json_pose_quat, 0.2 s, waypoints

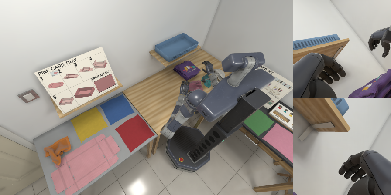R 480 -376 179, 83 -30 -47, 45 -12 88, 50, tips 15 14 125, 21 80 126, 4 79 126, -13 80 122, -27 82 109. L 384 -81 137, 56 -67 -48, -31 37 -88, 51, tips 15 -14 124, 21 -80 125, 4 -80 125, -13 -81 122, -28 -83 109. Base. Camera -188 747 1225, 49 -32 -81, -52 -85 2
{"right": {"position": [0.480, -0.376, 0.179], "rotation": [0.428, 0.690, 0.508, 0.288], "gripper": 0.050, "thumb": [0.015, 0.014, 0.125], "index": [0.021, 0.080, 0.126], "middle": [0.004, 0.079, 0.126], "ring": [-0.013, 0.080, 0.122], "little": [-0.027, 0.082, 0.109]}, "left": {"position": [0.384, -0.081, 0.137], "rotation": [0.175, -0.293, 0.809, -0.478], "gripper": 0.051, "thumb": [0.015, -0.014, 0.124], "index": [0.021, -0.080, 0.125], "middle": [0.004, -0.080, 0.125], "ring": [-0.013, -0.081, 0.122], "little": [-0.028, -0.083, 0.109]}, "base": [0.000, 0.000, 0.000]}

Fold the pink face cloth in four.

{"right": {"position": [0.479, -0.388, 0.181], "rotation": [0.471, 0.696, 0.455, 0.294], "gripper": 0.052, "index": [0.021, 0.079, 0.126], "middle": [0.004, 0.080, 0.126], "little": [-0.027, 0.083, 0.109]}, "left": {"position": [0.364, -0.087, 0.129], "rotation": [0.155, -0.298, 0.838, -0.430], "index": [0.021, -0.079, 0.125], "little": [-0.027, -0.082, 0.109]}}
